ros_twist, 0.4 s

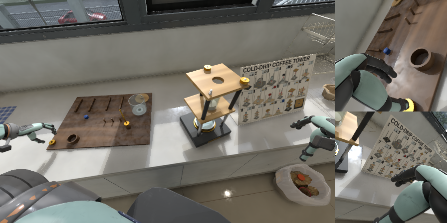R 398 -225 1054, 0 0 -100, 100 0 0, 81, tips 13 -10 103, 18 89 104, 3 90 105. L 176 691 857, 0 -1 -100, -100 8 0, 40, tips 12 -13 105, 20 -65 105, 5 -66 105. Base. Head 22 45. Camera 121 32 1383, 58 27 -77, 37 -93 -4

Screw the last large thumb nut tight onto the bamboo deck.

right_twist: {linear: {x: -0.001, y: 0.001, z: 0.000}, angular: {x: 0.00, y: 0.00, z: 0.00}}
right_gripper: {position: 0.081}
right_thumb: {thumb_x: 0.000, thumb_y: 0.000, thumb_z: 0.000}
right_index: {index_x: 0.000, index_y: 0.000, index_z: 0.000}
right_middle: {middle_x: 0.000, middle_y: 0.000, middle_z: 0.000}
left_twist: {linear: {x: -0.025, y: 0.038, z: -0.022}, angular: {x: 0.00, y: 0.01, z: 0.15}}
left_gripper: {position: 0.040}
left_thumb: {thumb_x: 0.000, thumb_y: 0.000, thumb_z: 0.000}
left_index: {index_x: 0.000, index_y: 0.000, index_z: 0.000}
left_middle: {middle_x: 0.000, middle_y: 0.000, middle_z: 0.000}
cmd_vel: {linear: {x: 0.000, y: 0.000}, angular: {z: 0.000}}
head: {pan: 0.00, tilt: 0.00}
